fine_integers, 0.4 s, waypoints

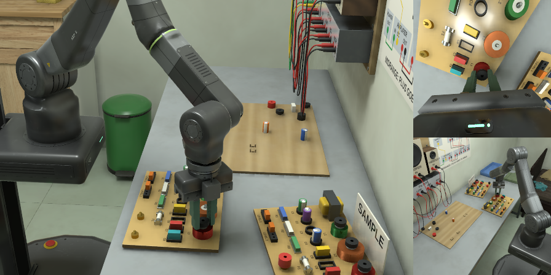R 499 -380 48, 0 0 -100, 86 51 0, 25. Base. Camera 565 -1333 735, -6 89 -46, 100 7 1
49858,-38012,4757,-15577,-27265,6,2457,0,0,0

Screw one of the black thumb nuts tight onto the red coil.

49836,-38004,4760,-25929,-17674,4,2060,-11,0,0
